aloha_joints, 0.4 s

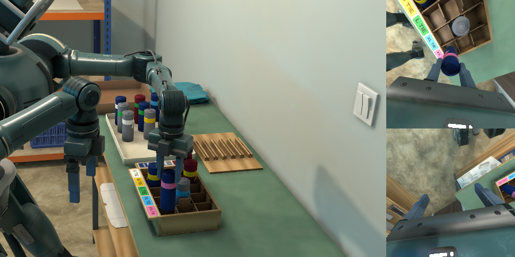R joints 113 74 -89 126 -71 104 -126, 329 -297 281, 0 0 -100, 0 100 0, 110. L joints 91 10 -90 81 91 -90 -36, 478 -13 170, 0 0 -100, 96 -28 0, 40. Torso joints 373. Base. Camera 669 -1400 921, -9 91 -40, 99 12 6
[1.592, 0.179, -1.569, 1.412, 1.589, -1.574, -0.624, 0.37, 1.969, 1.294, -1.560, 2.203, -1.243, 1.820, -2.191, 1.00, 0.373, 0.000, 0.000, 0.000]

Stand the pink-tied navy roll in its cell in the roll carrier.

[1.496, 0.176, -1.618, 1.398, 1.506, -1.494, -0.630, 0.29, 1.969, 1.295, -1.560, 2.203, -1.243, 1.820, -2.191, 1.00, 0.373, 0.000, 0.000, 0.000]
